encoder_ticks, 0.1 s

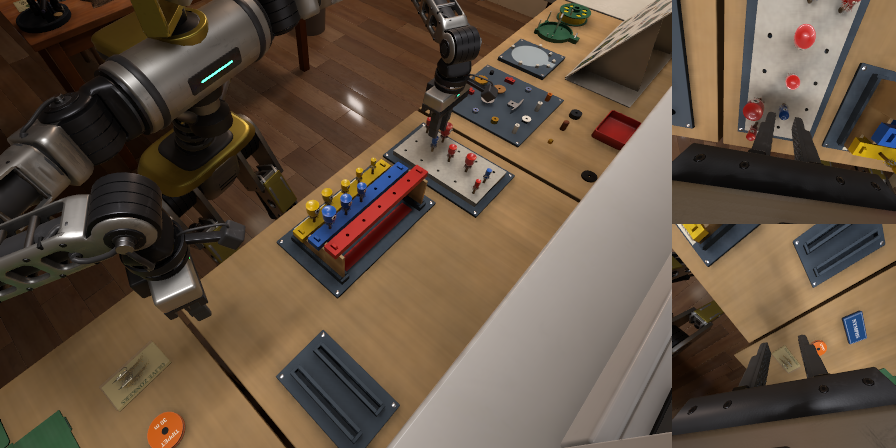R joints 103 74 -83 122 104 -105 -13, 340 -300 1023, 0 0 -100, 90 -44 0, 40. L joints 109 69 -118 106 94 -78 27, 412 343 895, 0 -1 -100, -15 -99 1, 24. Torso joints 374. Base. Camera 635 -351 1527, -34 44 -83, 81 59 -2
3222,2886,1107,3439,3234,856,1895,40,3293,2828,702,3259,3121,1159,2357,24,374,0,0,2048

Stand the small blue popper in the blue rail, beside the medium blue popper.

3222,2886,1107,3439,3234,856,1895,40,3289,2826,701,3260,3116,1164,2361,24,374,0,0,2048
